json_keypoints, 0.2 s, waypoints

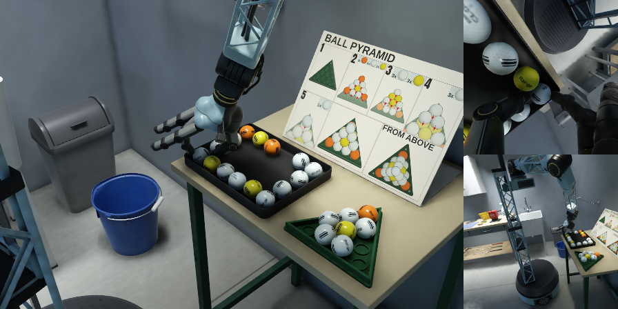R 433 -154 43, -6 39 -92, -60 72 34, 36, tips 0 -31 176, 30 118 163, 0 28 178, -30 118 163. Camera -353 -852 736, 66 51 -56, 59 -80 -3
{"arm": {"points": [439.6, -201.1, 152.8, 449.4, -174.5, 32.9, 415.7, -134.1, 52.2], "thumb": [0.0, -31.0, 175.6], "index": [30.3, 118.2, 162.7], "middle": [0.0, 28.5, 177.6], "ring": [-30.3, 118.3, 162.7]}}

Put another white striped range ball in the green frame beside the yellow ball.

{"arm": {"points": [439.7, -201.3, 163.8, 445.1, -169.5, 46.4, 420.1, -139.5, 60.7], "thumb": [0.0, -23.5, 173.6], "index": [30.3, 110.2, 168.7], "middle": [0.0, 16.9, 174.3], "ring": [-30.3, 110.2, 168.7]}}
